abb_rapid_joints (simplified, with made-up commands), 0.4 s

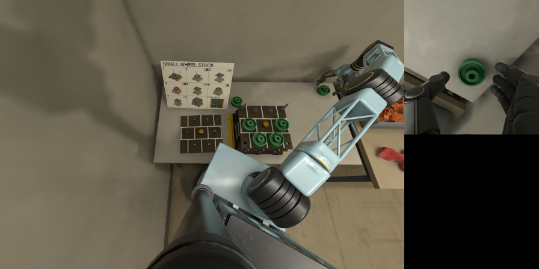R joints 20 77 11 34 -10 70 -74, 960 -278 61, 0 1 -100, 50 86 1, 98, tips 0 -62 176, 30 60 178, 0 59 178, -30 60 178. Torso joints 565. Base. Camera -13 227 868, 29 15 -94, 45 -89 0
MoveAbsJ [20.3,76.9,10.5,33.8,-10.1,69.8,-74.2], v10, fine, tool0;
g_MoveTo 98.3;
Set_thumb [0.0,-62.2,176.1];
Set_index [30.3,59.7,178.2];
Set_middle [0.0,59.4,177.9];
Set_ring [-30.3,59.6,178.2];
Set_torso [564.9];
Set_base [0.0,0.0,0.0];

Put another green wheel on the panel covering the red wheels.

MoveAbsJ [20.0,78.7,10.2,33.5,-10.4,68.0,-74.0], v80, fine, tool0;
g_MoveTo 70.1;
Set_thumb [0.0,-50.2,176.1];
Set_index [30.3,42.2,178.2];
Set_middle [0.0,41.9,177.8];
Set_ring [-30.3,42.1,178.2];
